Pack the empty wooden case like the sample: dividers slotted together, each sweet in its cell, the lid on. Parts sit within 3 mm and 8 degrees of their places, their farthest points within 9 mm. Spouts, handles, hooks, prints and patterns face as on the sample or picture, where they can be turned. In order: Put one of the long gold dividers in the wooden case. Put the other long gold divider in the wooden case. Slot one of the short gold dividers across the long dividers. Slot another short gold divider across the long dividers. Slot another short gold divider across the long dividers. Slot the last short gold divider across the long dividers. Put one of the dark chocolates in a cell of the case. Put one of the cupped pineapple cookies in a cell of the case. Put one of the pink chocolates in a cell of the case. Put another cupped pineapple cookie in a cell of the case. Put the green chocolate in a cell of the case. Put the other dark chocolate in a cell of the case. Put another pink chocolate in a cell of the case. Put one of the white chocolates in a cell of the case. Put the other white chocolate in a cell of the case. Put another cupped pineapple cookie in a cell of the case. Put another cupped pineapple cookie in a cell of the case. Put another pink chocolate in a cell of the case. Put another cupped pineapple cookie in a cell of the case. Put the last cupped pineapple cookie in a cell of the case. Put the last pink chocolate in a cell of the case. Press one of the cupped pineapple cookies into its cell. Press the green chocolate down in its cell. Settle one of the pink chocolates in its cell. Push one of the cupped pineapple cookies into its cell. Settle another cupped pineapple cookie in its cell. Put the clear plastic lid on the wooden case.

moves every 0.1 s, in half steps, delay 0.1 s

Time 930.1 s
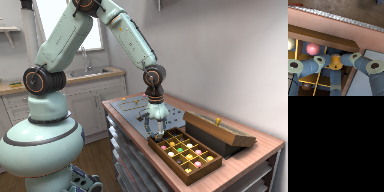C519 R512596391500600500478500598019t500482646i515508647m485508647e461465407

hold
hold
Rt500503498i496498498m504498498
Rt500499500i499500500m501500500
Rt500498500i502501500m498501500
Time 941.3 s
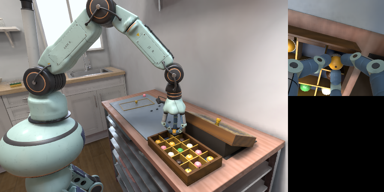C519 R531596402500600500597500523018t500483646i515508646m485508646e469474412

hold
Rt500503499i496497498m504498498
Rt500501500i499500500m501500500
Rt500498500i502501500m498501500
Rt500496500i504502500m496502500
Rt500496500
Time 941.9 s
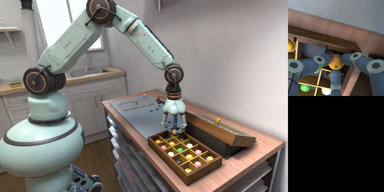C519 R531596402500600500597500523021t500482646i516509647m484509647e469474412

Ri503502500m497502500
hold
Ri503502500
R500496502
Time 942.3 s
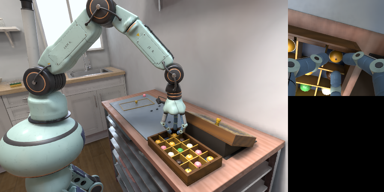C519 R531596402500600500597500522028t500478647i518511646m481511647e469474412

R500486502i503501501
R497478512500502500500
R493476527500506500500
R488480551500510500500t500499500i499500500
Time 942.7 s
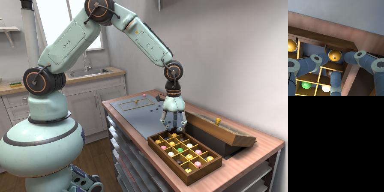C519 R531593405500600500598500520030t500478647i521512647m480511647e467471413

R483486574500514500500i499500500
R478492594500518502500
R477496602500520500500
R477500604500520500500
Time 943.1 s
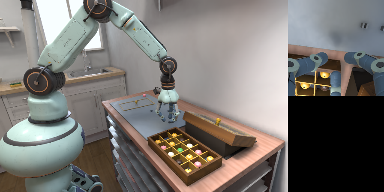C519 R527590421500600500600500510030t500477647i520512647m480511647e464468420

R477500604500520500500
R477500604502520500500
R477500606502522500500
R475500606500522500500
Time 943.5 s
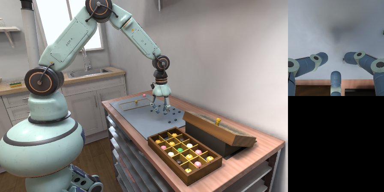C519 R522591445500600500600500494030t500477647i520512647m480511647e461467430

R475500604500520500500
R477500604502520500500
R477500604502520500500
R477500604500520500500
